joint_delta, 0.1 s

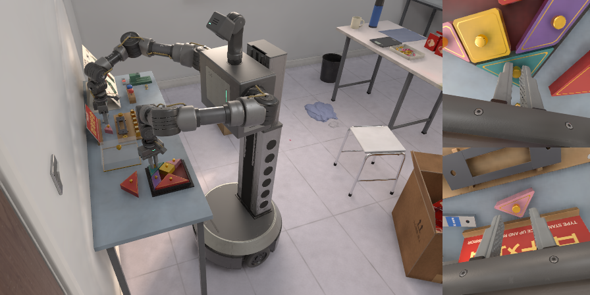R joints 100 48 -120 76 -70 12 129, 563 -473 79, 0 0 -100, 17 99 0, 37. L joints 95 -7 -113 91 -67 5 107, 457 -32 52, 0 0 -100, 99 15 0, 12. Torso joints 669. Base. Camera 742 1127 1096, -38 -68 -63, -87 49 0

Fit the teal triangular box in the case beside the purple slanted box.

R500500500499500500500500 L496499498496502498497489 B500500500
